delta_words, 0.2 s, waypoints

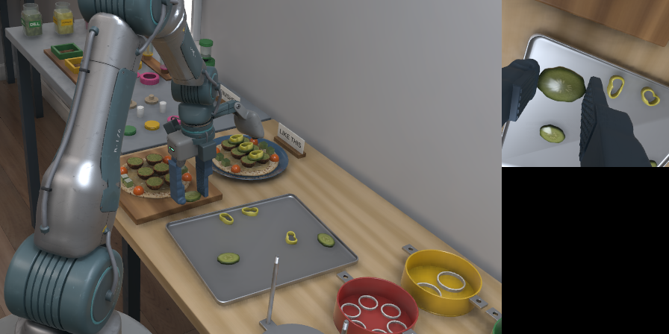R -38 774 1170, 9 99 5, 80 -10 59, 43. Base. Camera 868, 5 52 85, 100 -9 0

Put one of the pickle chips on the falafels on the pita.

R left 29 down 2 away 50 tipaway 0 close 2 B500500500
